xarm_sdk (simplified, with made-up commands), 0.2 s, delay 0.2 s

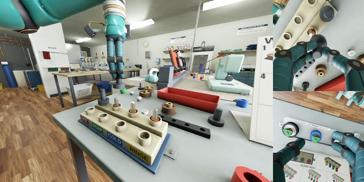R 360 -292 242, 1 0 -100, -52 86 0, 49, tips 0 -34 146, 12 33 147, -12 33 147. L 333 326 160, 1 0 -100, 64 77 0, 7, tips 0 13 145, 12 -10 146, -12 -13 147. Base. Camera 172 68 186, 66 70 -28, 73 -68 0
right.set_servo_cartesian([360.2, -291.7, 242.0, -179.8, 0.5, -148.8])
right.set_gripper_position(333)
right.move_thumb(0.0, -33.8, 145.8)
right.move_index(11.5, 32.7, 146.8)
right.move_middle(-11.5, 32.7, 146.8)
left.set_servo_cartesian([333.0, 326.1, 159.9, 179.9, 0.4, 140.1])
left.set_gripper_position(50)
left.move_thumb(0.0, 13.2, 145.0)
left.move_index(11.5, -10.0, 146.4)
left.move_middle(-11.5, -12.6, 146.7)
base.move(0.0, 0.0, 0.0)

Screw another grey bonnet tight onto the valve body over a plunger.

right.set_servo_cartesian([360.7, -291.6, 241.8, -179.8, 0.5, -148.8])
right.set_gripper_position(337)
right.move_thumb(0.0, -34.9, 145.7)
right.move_index(11.5, 33.1, 146.9)
right.move_middle(-11.5, 33.1, 146.9)
left.set_servo_cartesian([313.7, 317.6, 148.9, 180.4, 0.4, 157.3])
left.set_gripper_position(0)
left.move_thumb(0.0, 5.2, 141.8)
left.move_index(11.5, -4.0, 144.4)
left.move_middle(-11.5, -5.2, 144.2)
base.move(-0.1, 0.1, 0.0)
